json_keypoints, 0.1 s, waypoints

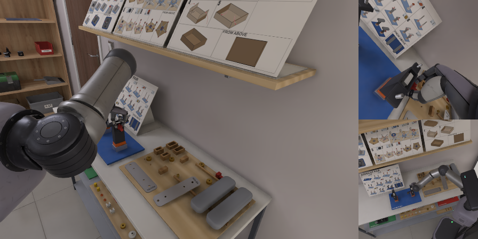R 574 -48 159, -2 0 -100, 75 -67 -1, 10, tips 13 22 104, 13 51 105, 5 38 53, -8 36 47. Base. Camera -225 -411 655, 88 10 -47, 14 -99 5
{"arm": {"points": [575.8, -47.6, 278.6, 562.4, -37.5, 158.9, 584.9, -57.6, 158.5], "thumb": [13.5, 21.8, 104.5], "index": [13.2, 51.3, 105.4], "middle": [5.4, 37.8, 52.7], "ring": [-8.2, 35.9, 46.6]}, "base": [0.0, 0.0, 0.000]}

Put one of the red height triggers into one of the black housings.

{"arm": {"points": [575.4, -48.2, 275.7, 566.1, -41.5, 155.8, 581.1, -54.8, 155.6], "thumb": [14.1, 32.8, 101.9], "index": [14.6, 40.7, 102.4], "middle": [5.3, 37.8, 52.6], "ring": [-8.2, 35.0, 47.4]}, "base": [-0.6, -0.7, 0.000]}
